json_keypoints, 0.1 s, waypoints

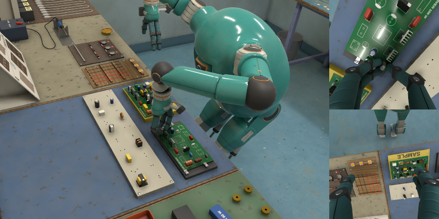R 362 -86 207, 0 0 -100, 0 100 0, 126, tips 0 -75 146, 12 74 147, -12 74 147. L 440 264 37, -4 -2 -100, 80 60 -4, 10, tips 0 14 146, 12 -14 147, -12 -13 147. Base. Camera 802 1104 834, -32 -72 -61, -93 37 5
{"right": {"points": [361.8, -86.1, 326.7, 361.7, -159.1, 206.7, 361.8, -13.0, 206.8], "thumb": [0.0, -74.9, 145.6], "index": [11.5, 73.6, 146.7], "middle": [-11.5, 73.6, 146.7]}, "left": {"points": [443.9, 266.5, 157.2, 451.7, 273.3, 36.7, 427.6, 255.2, 37.9], "thumb": [0.0, 14.0, 145.7], "index": [11.5, -13.7, 146.8], "middle": [-11.5, -12.9, 146.9]}, "base": [0.0, 0.0, 0.000]}

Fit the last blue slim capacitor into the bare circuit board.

{"left": {"points": [443.9, 266.5, 161.2, 451.7, 273.3, 40.7, 427.6, 255.2, 41.9], "thumb": [0.0, 14.0, 145.6], "index": [11.5, -13.1, 146.8], "middle": [-11.5, -13.5, 146.9]}, "base": [0.4, 0.4, 0.000]}
